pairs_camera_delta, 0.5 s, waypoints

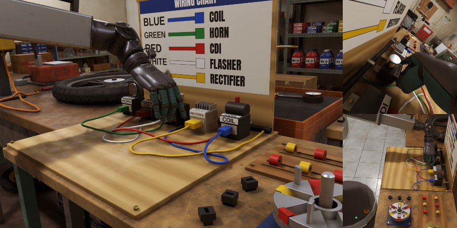R -11 0 793, 16 95 27, 72 8 -69, 29, tips 12 39 120, 22 100 120, 2 67 124, -13 59 120, -28 59 108. Camera 237, -5 -96 -26

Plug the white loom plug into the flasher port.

position x=-6 y=+1 z=-10 rotation rx=+0.5 ry=-0.3 rz=-0.5 grip=+42 thumb thumb_x=+6 thumb_y=-43 thumb_z=-1 index index_x=-1 index_y=-17 index_z=+3 middle middle_x=+2 middle_y=+20 middle_z=-2 ring ring_x=+1 ring_y=+33 ring_z=-3 little little_x=+0 little_y=+25 little_z=-2
